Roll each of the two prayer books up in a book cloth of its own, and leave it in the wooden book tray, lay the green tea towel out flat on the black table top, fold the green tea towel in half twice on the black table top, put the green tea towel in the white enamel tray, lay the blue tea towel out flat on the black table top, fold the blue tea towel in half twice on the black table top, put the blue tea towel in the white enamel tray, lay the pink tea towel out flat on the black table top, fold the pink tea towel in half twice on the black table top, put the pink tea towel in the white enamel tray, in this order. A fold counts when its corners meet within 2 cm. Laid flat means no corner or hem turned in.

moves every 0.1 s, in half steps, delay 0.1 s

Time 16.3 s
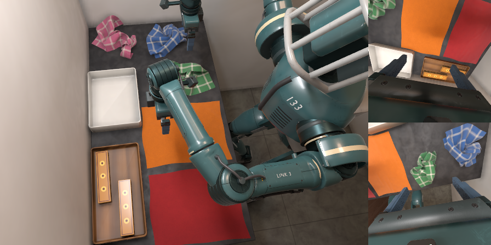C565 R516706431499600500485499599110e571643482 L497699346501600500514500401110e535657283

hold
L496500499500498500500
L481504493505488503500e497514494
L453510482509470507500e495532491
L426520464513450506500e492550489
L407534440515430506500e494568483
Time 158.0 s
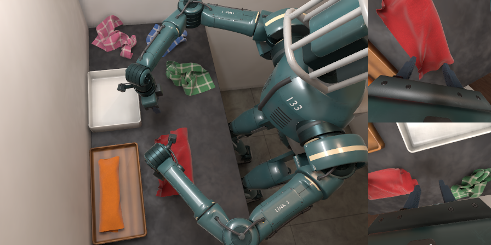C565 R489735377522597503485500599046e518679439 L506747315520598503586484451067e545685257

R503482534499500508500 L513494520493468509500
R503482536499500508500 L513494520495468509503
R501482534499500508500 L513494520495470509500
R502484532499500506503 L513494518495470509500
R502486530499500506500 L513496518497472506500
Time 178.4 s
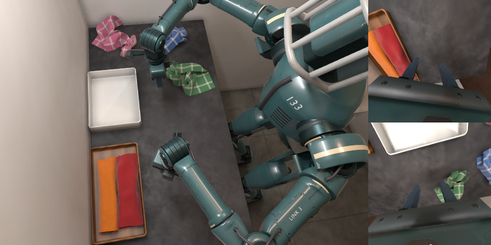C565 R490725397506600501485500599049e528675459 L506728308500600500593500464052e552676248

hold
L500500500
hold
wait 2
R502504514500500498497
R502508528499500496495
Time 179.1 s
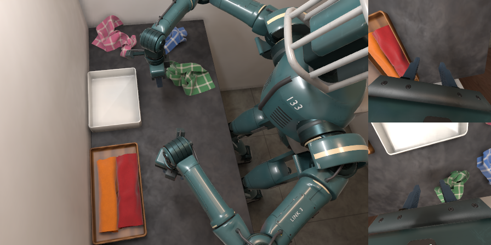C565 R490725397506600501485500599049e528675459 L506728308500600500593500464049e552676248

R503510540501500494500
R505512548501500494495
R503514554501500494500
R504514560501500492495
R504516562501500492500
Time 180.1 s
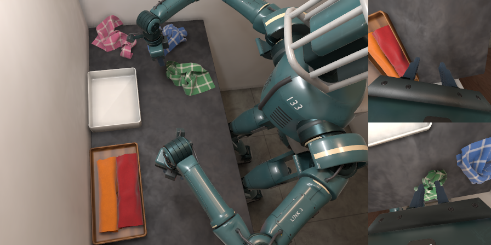C565 R493734428521598503485500599027e540679472 L506728308500600500593500464049e552676248

R505520540503500492500e507496507
R506520529503500492496e505498503
R505520522501500492500
R508526517501500494500
R506528513501500494500
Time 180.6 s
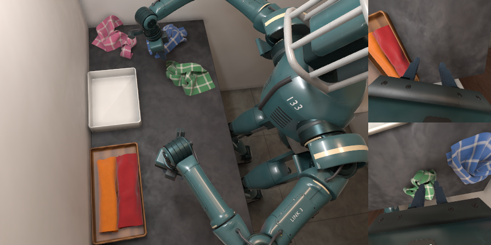C565 R494739435527596504485500599023e541680474 L506728308500600500593500464049e552676248

R506528511501500494500
R505528509501500494500
R505528509501500494500
R505522507
R503516506500500498500
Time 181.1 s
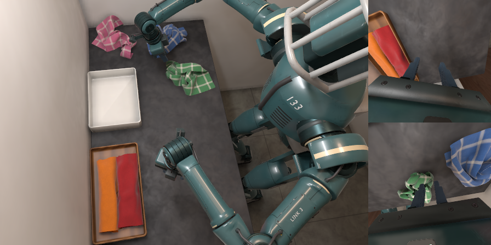C565 R496747438533594505485500599023e541683473 L506728308500600500593500464049e552676248

R502508502500500498500
R500502500
hold
hold
R500504500500500500497
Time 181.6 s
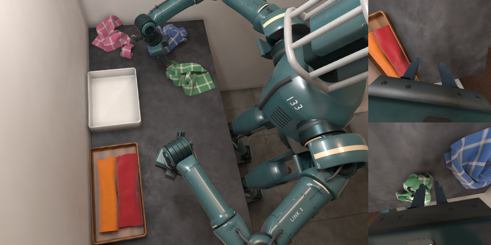C565 R496748439534594505485500599023e541683473 L506728308500600500593500464049e552676248

R500510502500500500495
R503514504
R503516504
R505516503502498500500
R505518503
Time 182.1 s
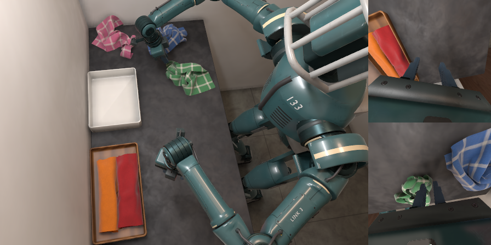C565 R496752439534594505485500599018e541684473 L506728308500600500593500464049e552676248

R504518501
R504518501
R506518501
R508518501
R506514501
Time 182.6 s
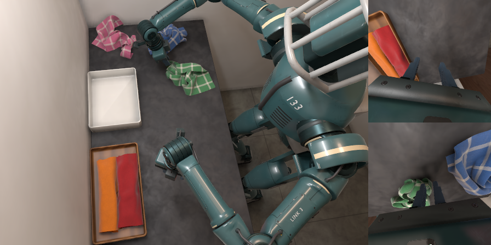C565 R498757440534594506485500599018e542686473 L506728308500600500593500464049e552676248

R504510499
hold
R500502500
R500500500500500500481
hold
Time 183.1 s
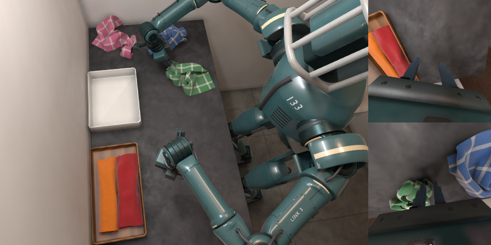C565 R498758440534594506485499599018e542686473 L506728308500600500593500464049e552676248

hold
hold
hold
hold
R500488498498502502500
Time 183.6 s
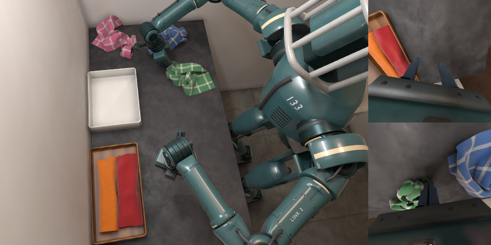C565 R499758440534594506485500599002e542686473 L506728308500600500593500464049e552676248

R501474496498504502500
R503462494497504505500
R503456494497504505500
R503450492497506505500
R503446490497506505500e514478512
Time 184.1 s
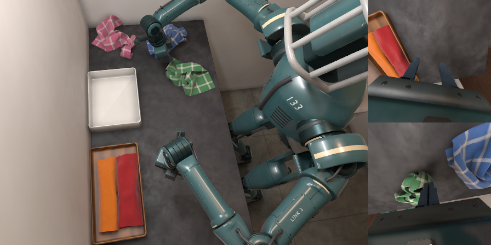C565 R499748438530595502489502599002e545683476 L506728308500600500593500464049e552676248

R503442490497506505500e514476512
R505440489495506505500e516482512
R505438489495508507500e516484512
R505436489495508507500e514482510
R504436487495508505500e509484507
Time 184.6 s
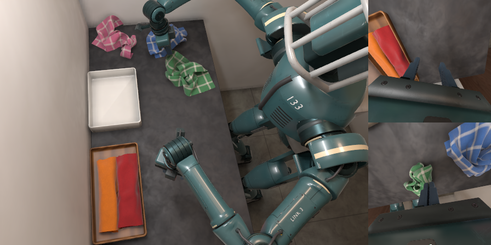C565 R500731435524597496495505600002e549678479 L506728308500600500593500464049e552676248

R502438486495508505500e507486505
R502442488497508505500e506486503
R504446487496508503500
R504452485494508503500
R504456483494508503500
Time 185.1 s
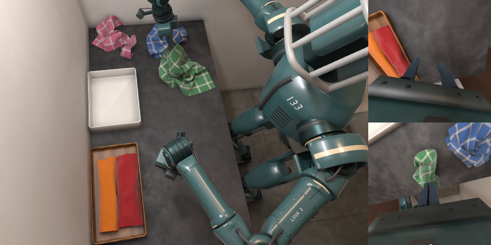C565 R502716432520598490502510600002e550674480 L506728308500600500593500464049e552676248

R504460483494508503500
R502464482496508503500
R501466480496510501500
R503466477494510501500
R505466477494510501500
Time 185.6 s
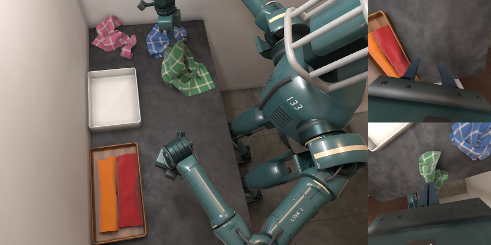C565 R503705426517597483511515598002e550672480 L506728308500600500593500464049e552676248

R505466475494510501500
R504468471494510499500
R504466469494512499500
R506466469494512499500
R506468467494512499500
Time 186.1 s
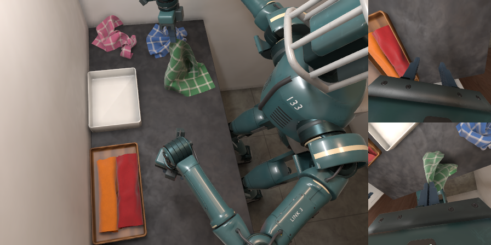C565 R504696418515596477521520596002e547670478 L506728308500600500593500464049e552676248

R506468467494512499500
R505468465494514499500e493482493
R505468463494514499500
R505468463494512499500
R505470463494512499500
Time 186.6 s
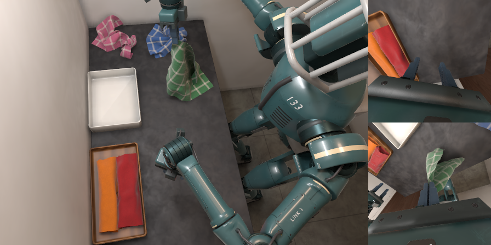C565 R506688409513595470531524592002e545666476 L506728308500600500593500464049e552676248

R507470461494514497500
R507470461494514497500
R505472461494514497500
R505472461494514497500
R507472461492512497500
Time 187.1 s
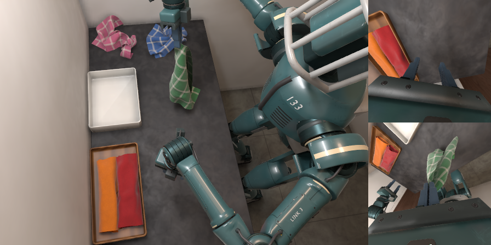C565 R508679397512592463545529585002e541663472 L506728308500600500593500464049e552676248

R507474461492512497500
R505474461494512497500
R505476461495512495500
R505476461493512495500
R505476463493512495500
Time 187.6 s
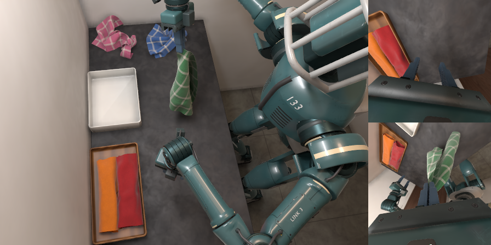C565 R509672387511589456555532577002e537660468 L506728308500600500593500464049e552676248

R507476465494512497500
R507478465494512497500
R505480465493510495500e494482487
R504480467493510495500e492482483
R504482467495510497500e492486485
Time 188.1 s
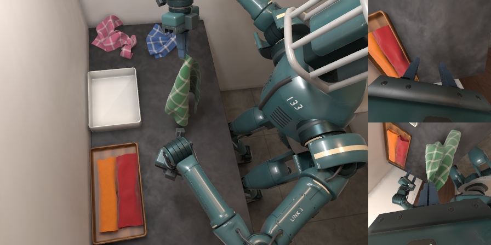C565 R511667378510586451563533570002e535656464 L506728308500600500593500464049e552676248

R504482469495510497500
R504482471495510497500
R504484473495508497500
R505486475495506497500
R503486477495506497500
